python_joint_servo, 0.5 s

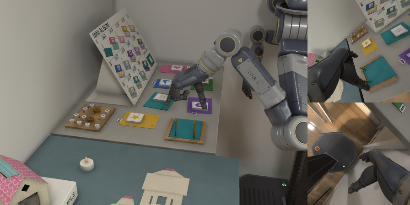R joints 2 -45 -4 142 2 -101 0, 102 -169 761, -65 4 -76, 76 7 -64, 96, tips 15 -12 123, 21 106 124, 4 106 125, -13 107 122, -28 104 102. L joints 88 40 -63 129 47 -99 10, 376 315 909, 0 -2 -100, -100 0 0, 70, tips 15 12 123, 15 -103 125, 6 -44 75, -10 -40 66, -21 -39 60. Torso joints 510. Base. Camera 273 1249 1401, 19 -87 -46, -98 -21 0
right.servo_j([0.032, -0.785, -0.071, 2.483, 0.031, -1.755, -0.006])
right.gripper.move(0.096)
right.move_thumb(0.015, -0.012, 0.123)
right.move_index(0.021, 0.106, 0.124)
right.move_middle(0.004, 0.106, 0.125)
right.move_ring(-0.013, 0.107, 0.122)
right.move_little(-0.028, 0.104, 0.102)
left.servo_j([1.529, 0.692, -1.097, 2.259, 0.816, -1.730, 0.178])
left.gripper.move(0.070)
left.move_thumb(0.015, 0.012, 0.123)
left.move_index(0.015, -0.103, 0.125)
left.move_middle(0.006, -0.044, 0.075)
left.move_ring(-0.010, -0.040, 0.066)
left.move_little(-0.021, -0.039, 0.060)
torso.move(0.510)
base.move(0.000, 0.000, 0.000)

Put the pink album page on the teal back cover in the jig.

right.servo_j([0.032, -0.786, -0.070, 2.482, 0.031, -1.753, -0.007])
left.servo_j([1.085, 0.782, -1.130, 2.138, 0.632, -1.689, 0.531])
left.gripper.move(0.040)
left.move_thumb(0.015, -0.011, 0.112)
left.move_index(0.015, -0.085, 0.117)
left.move_ring(-0.010, -0.040, 0.067)
